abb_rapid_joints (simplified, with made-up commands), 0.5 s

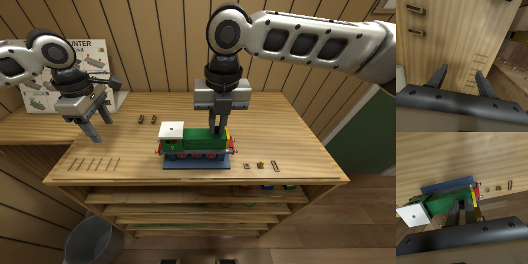R joints 98 24 -86 104 99 -96 -99, 391 -47 138, 0 -1 -100, 0 -100 1, 13. L joints 89 60 -82 106 92 -97 -43, 428 276 100, 0 0 -100, -100 -1 0, 65. Torso joints 399. Base. Head 0 45. Camera 121 0 395, 71 0 -71, 0 -100 0
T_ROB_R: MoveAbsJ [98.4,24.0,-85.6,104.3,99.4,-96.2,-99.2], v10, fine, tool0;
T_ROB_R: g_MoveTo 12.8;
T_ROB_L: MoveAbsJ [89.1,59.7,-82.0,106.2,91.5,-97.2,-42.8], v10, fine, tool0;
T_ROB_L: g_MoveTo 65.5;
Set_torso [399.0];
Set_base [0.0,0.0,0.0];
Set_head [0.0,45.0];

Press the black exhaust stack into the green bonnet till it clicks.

T_ROB_R: MoveAbsJ [96.8,24.2,-86.6,104.6,97.7,-94.9,-99.4], v20, fine, tool0;
T_ROB_R: g_MoveTo 0.0;
T_ROB_L: MoveAbsJ [89.1,59.5,-82.0,105.8,91.5,-97.2,-43.0], v10, fine, tool0;
